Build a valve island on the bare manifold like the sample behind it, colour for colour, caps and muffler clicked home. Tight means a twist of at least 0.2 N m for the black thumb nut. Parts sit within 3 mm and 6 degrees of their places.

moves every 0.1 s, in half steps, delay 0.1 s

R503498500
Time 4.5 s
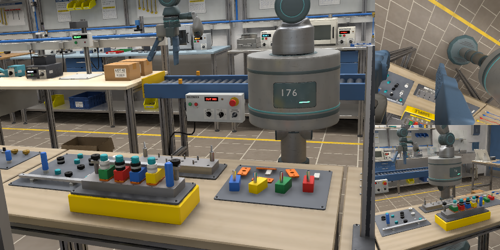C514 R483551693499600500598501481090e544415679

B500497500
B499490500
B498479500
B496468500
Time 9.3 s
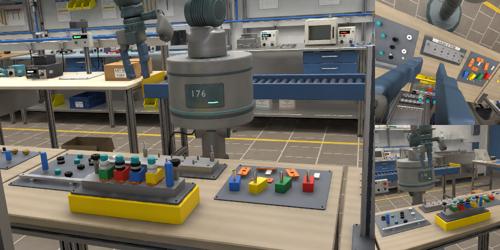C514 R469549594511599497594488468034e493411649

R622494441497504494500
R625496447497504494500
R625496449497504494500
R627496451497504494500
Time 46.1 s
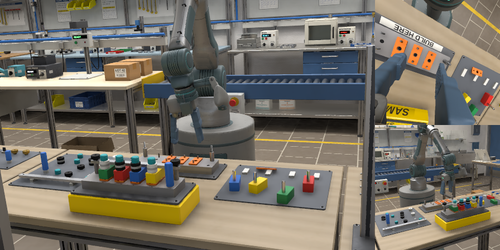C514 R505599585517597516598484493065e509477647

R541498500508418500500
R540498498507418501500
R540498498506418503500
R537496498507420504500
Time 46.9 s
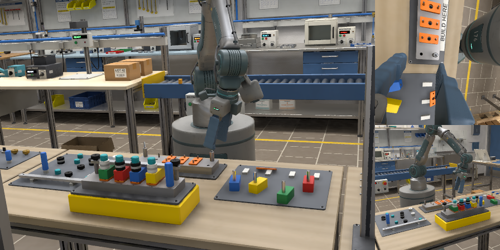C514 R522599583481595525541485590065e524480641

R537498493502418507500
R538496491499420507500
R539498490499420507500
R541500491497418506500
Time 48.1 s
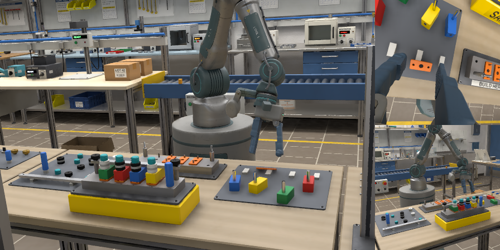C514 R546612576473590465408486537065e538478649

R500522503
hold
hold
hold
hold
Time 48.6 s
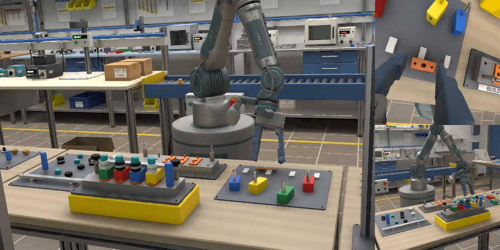C514 R546616576473590465408487537065e539479647

hold
R496498502
hold
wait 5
R497510497506500497500
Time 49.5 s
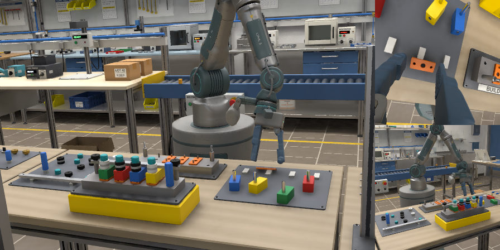C514 R546616576473590465408487537065e539479647

R497520494510502495500
R497522492507502495500
R497516494
R499508499
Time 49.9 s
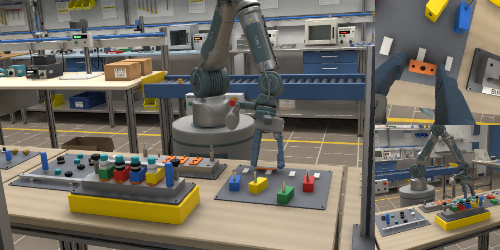C514 R545620574475592470408487537065e539482642

hold
hold
hold
R499498501500500500486
hold
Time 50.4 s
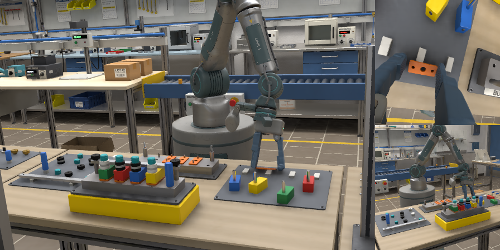C514 R546621574475592469408488537065e540482642

hold
hold
hold
hold
R497484503500500500490
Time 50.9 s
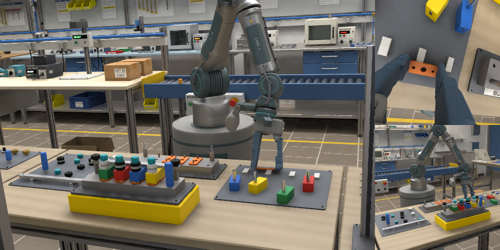C514 R546621574475592470408487537059e540482642

R497460503
R489434506500504500500
R476416511501510499500
R458416519506524497500
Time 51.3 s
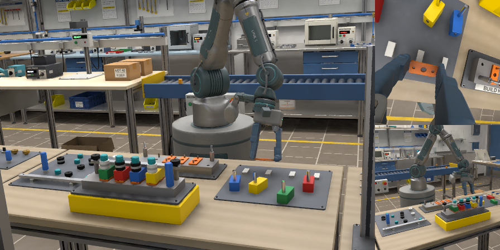C514 R543609575475592471409488540058e535477651

R439428525508540497500
R419448535513552495500
R401468542512560492500
R387482549512566490500
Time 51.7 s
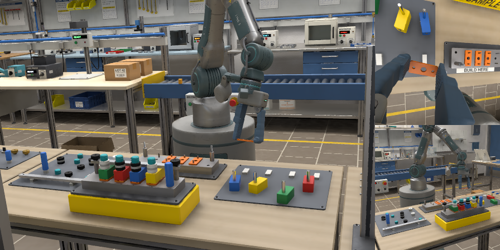C514 R527597582472595487428488568058e526473658

R379494555512570490500
R376498555511572488500
R376500555509572487500
R378500553507572487500
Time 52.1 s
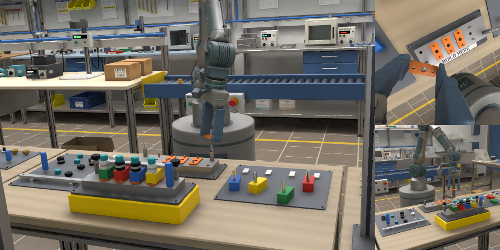C514 R502596593482598507470487594058e516472660

R376500552505572486500
R382504549502570486500
R393514546501564487500
R414534538500552492500
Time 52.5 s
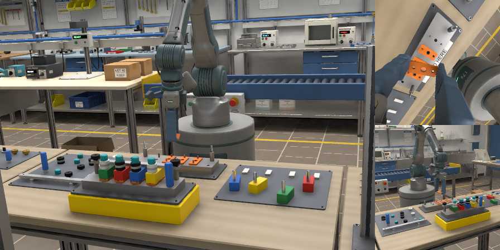C514 R477598602500599514517486597058e505472660

R437556527500536494500
R464564516500520497500
R483554506
R496534504
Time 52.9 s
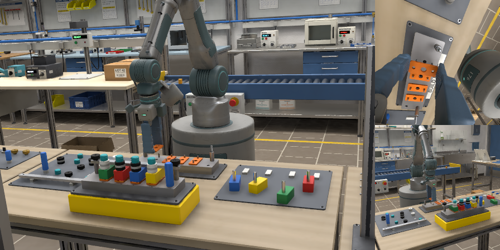C514 R468610606506599514534485593058e496476653

hold
hold
hold
hold
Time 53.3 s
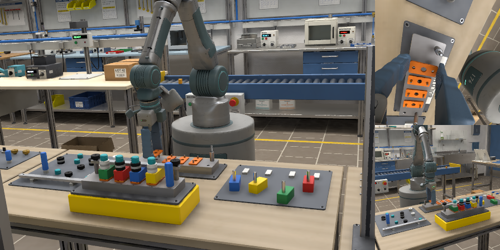C514 R468612606505599514534485593058e496477652

hold
hold
R504500501
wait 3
R501496501
hold
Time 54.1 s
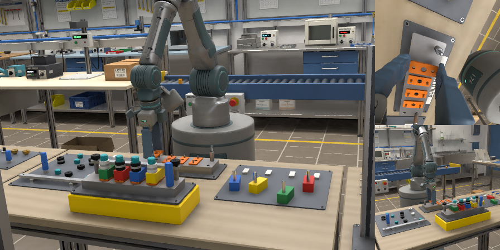C514 R468612606505599514534485593058e496477652

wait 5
R501500501
R501500501497500500500
R500504500
R501506501
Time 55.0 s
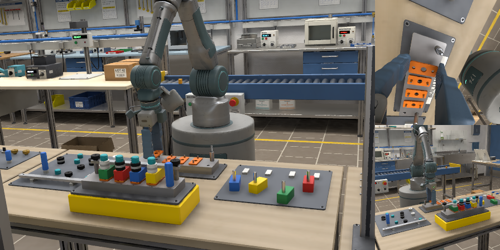C514 R468612606505599513534486593058e496477652

R501508501
R501508501
R501510501
R501510501
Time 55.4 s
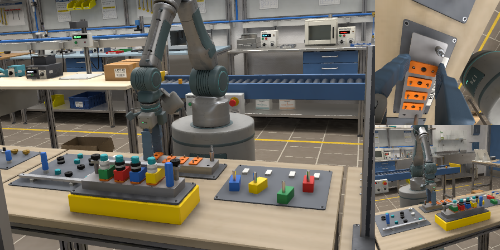C514 R468614606505599512534486593058e495478650

hold
hold
R501498501
hold
hold
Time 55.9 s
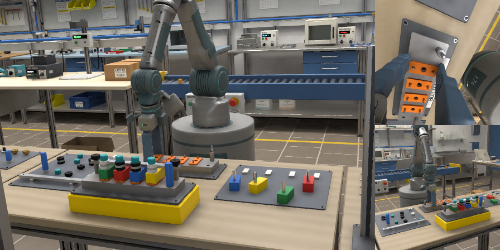C514 R468616606505599512534487593058e495478650

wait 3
R501498501500500500510
R501498501500500500507
hold
hold
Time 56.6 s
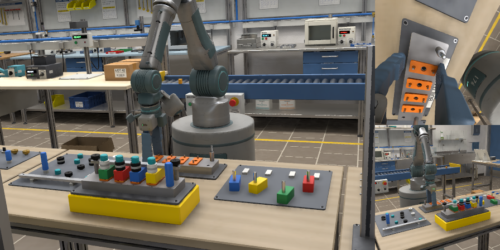C514 R468616606505599513534486593066e495478650

R504486501
R508464500
R525456485
R549464461497498500500
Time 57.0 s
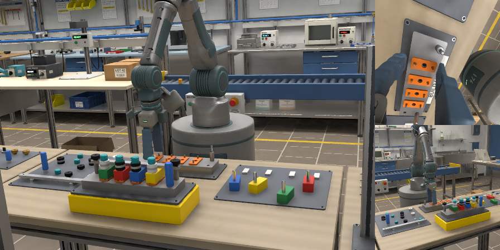C514 R470610605505599512534487593066e498476653

R572480436496496502500
R589488424494492503500
R597492415493492502500
R600492415492492500500
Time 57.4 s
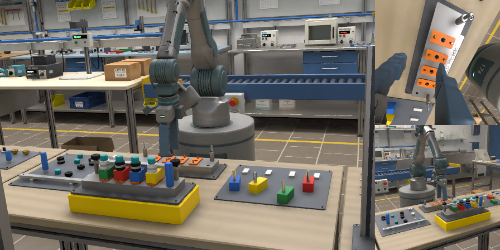C514 R488607589503600509530490595066e505477649

R600492412492492500500
R600492412492492500500
R600494412492492500500
R598494414492492500500
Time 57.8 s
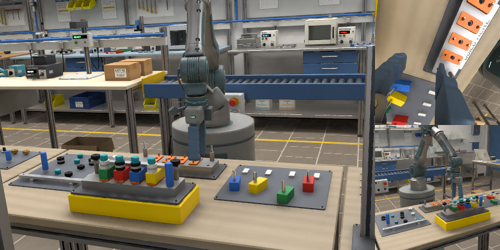C514 R509606570501600504524495597066e514480640

R592494421492492500500
R581494430494494500500
R560500447494496500500
R537510466
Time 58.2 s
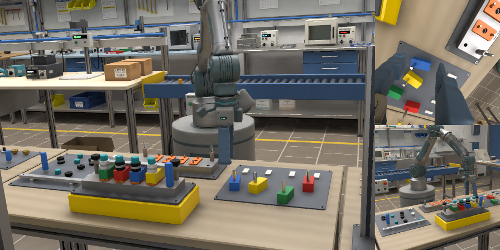C514 R526605555499600501520499598066e521485632

R516512485
R506506497
hold
hold
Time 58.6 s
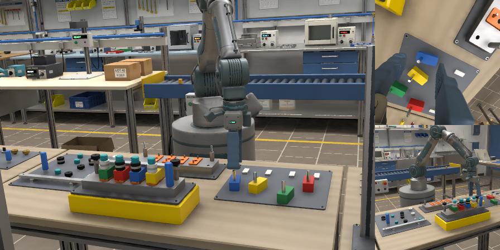C514 R529607553500600500519500598066e523487630

hold
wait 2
R496498502
hold
hold
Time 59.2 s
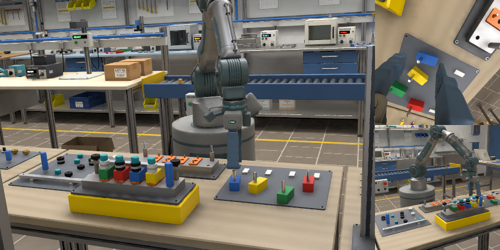C514 R528607553500600500519500598066e522487630

hold
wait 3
R500514503
R499532504500498500500
R500546503
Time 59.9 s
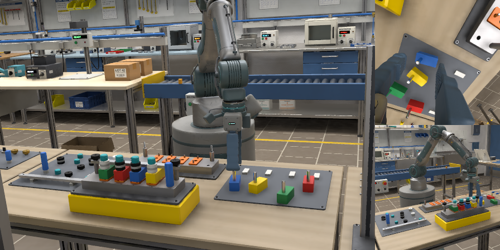C514 R528611553500600500519500598066e522488628

R500548503
R500540503
R499528501
R499512501
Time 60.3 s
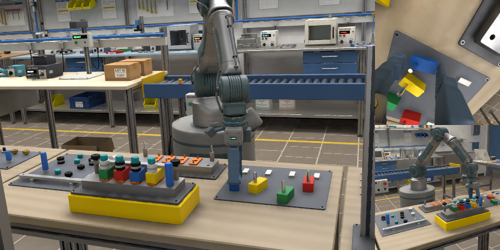C514 R528620553500600500519500598066e523492624

hold
hold
R499498501500498500486
hold
hold
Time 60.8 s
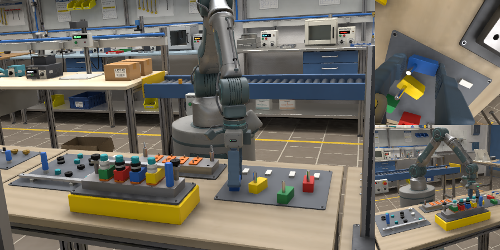C514 R528620553500600500518500598063e523492623

hold
R499494504
R497474503
R493450507499502499490
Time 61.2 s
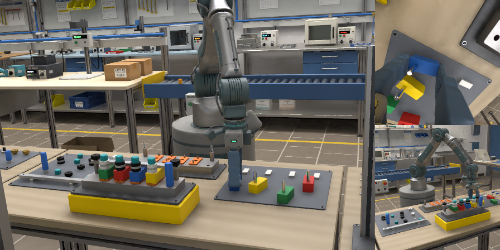C514 R528620553500600500518500598059e523491625

R483432522499504499500
R469428540500504500500
R450446560500506500500
R433470579503510500500
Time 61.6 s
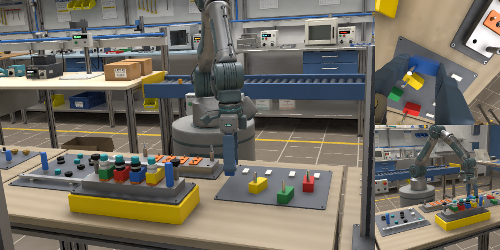C514 R524606559500600499520501598059e519482636

R420488593503512500500
R416494600501512501500
R417496603500510500500
R418498601501510501500
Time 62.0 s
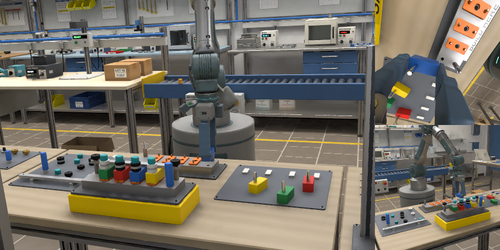C514 R507604578501600500528500596059e513475651

R426502589501510501500
R441508573501508501500
R462518547
R481528523
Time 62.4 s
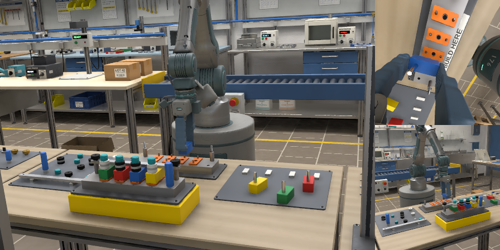C514 R492606596501600499534500594059e509473659

R495520509
hold
hold
hold
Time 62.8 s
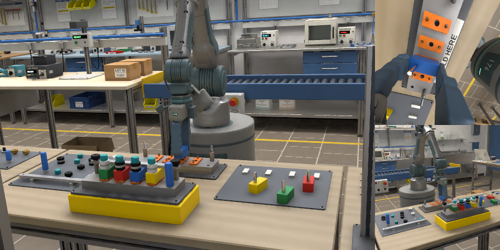C514 R491609597500600500534500594059e508473657

R500498500
hold
hold
R501498501
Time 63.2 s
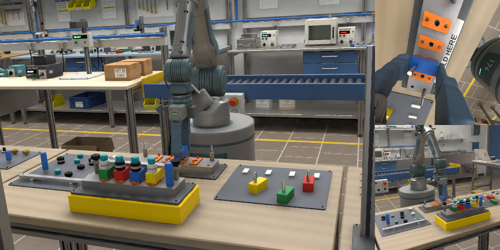C514 R491610597501600500534500594059e508473657

hold
hold
R501498501
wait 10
R503498503500502503500
R504502501
R501506501
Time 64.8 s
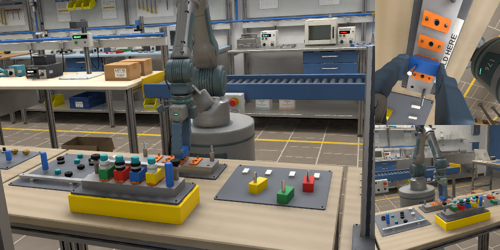C514 R492610597499600500535500594059e508473656

R501510501
R500510503
R500508503
R500506503
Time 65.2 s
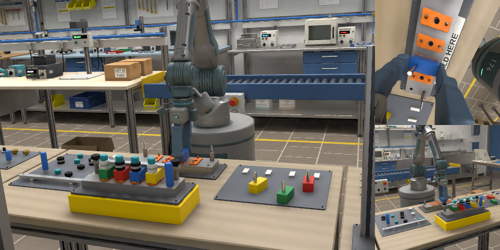C514 R492612597499600500535500594059e508474654

hold
hold
R501500501500500500510
R501500501500500500506
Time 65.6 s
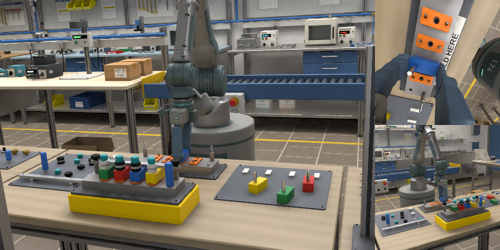C514 R492613597499600500535500594059e508474654

hold
hold
hold
R500482503
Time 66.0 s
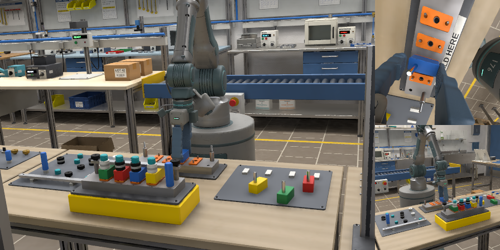C514 R492613597499600500535500594065e508474654

R502462504
R511442494
R523434481500502500500
R545448457500506500500
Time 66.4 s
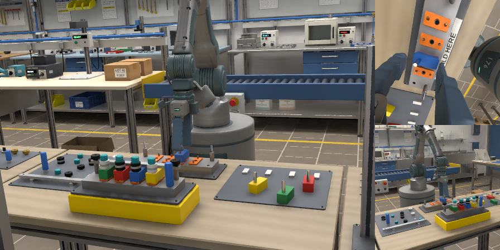C514 R494602595499600500536500593065e511472661

R567474439500510500500
R580492424500514500500
R587498420500514500500
R589498418499514499500
